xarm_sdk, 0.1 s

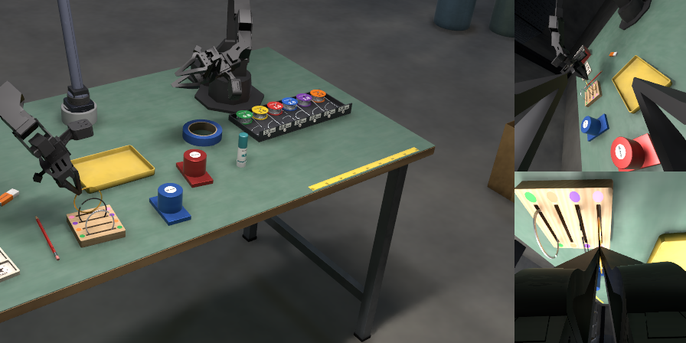R 454 -183 87, 13 49 -86, -99 7 -10, 1. L 288 160 225, 1 -97 -24, -62 18 -77, 66. Camera 1845 -703 1089, -68 50 -54, 55 83 8
right.set_servo_cartesian([453.7, -183.4, 87.5, -173.1, 29.8, -90.8])
right.set_gripper_position(12)
left.set_servo_cartesian([287.6, 159.6, 225.4, -107.5, -36.5, -168.5])
left.set_gripper_position(850)

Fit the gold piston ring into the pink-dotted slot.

right.set_servo_cartesian([453.7, -181.6, 81.6, -173.1, 29.9, -91.0])
right.set_gripper_position(0)
left.set_servo_cartesian([287.8, 159.5, 225.4, -107.5, -36.6, -168.6])
left.set_gripper_position(849)
